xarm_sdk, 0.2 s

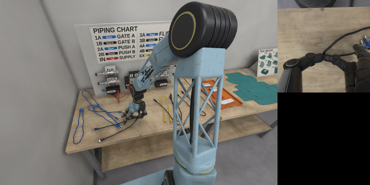R 561 39 35, 0 3 -100, 14 99 3, 0, tips 0 -12 160, 30 94 177, 0 8 162, -30 103 174. Base. Head -16 40. Camera 22 180 750, 74 -21 -64, -28 -96 0
arm.set_servo_cartesian([561.4, 39.5, 35.1, 178.1, -0.2, 172.2])
arm.set_gripper_position(0)
arm.move_thumb(0.0, -11.9, 160.0)
arm.move_index(30.3, 94.4, 176.6)
arm.move_middle(0.0, 7.5, 162.4)
arm.move_ring(-30.3, 102.8, 173.5)
base.move(0.0, 0.0, 0.0)
head.move(-16.1, 40.0)

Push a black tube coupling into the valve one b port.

arm.set_servo_cartesian([560.4, 35.7, 18.9, 178.1, -0.2, 172.2])
arm.move_thumb(0.0, 7.1, 146.0)
arm.move_index(30.3, 93.9, 177.1)
arm.move_middle(0.0, -20.5, 140.3)
arm.move_ring(-30.3, 108.2, 170.4)
base.move(0.1, 0.0, 0.0)
